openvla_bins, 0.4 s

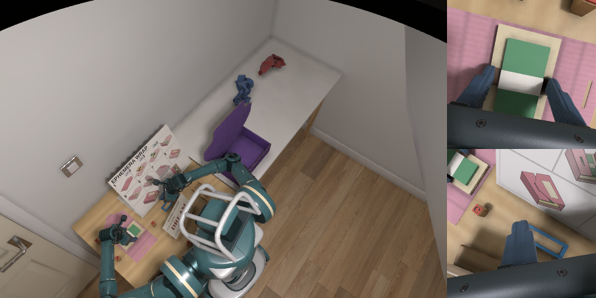R -312 248 1618, -51 48 72, -13 -87 48, 0. L -481 436 1626, 19 24 95, 80 53 -29, 69. Base. Camera 2461, 2 -50 -86

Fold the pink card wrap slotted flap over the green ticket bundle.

128 128 128 128 128 128 0 128 126 124 128 128 128 161 128 128 128
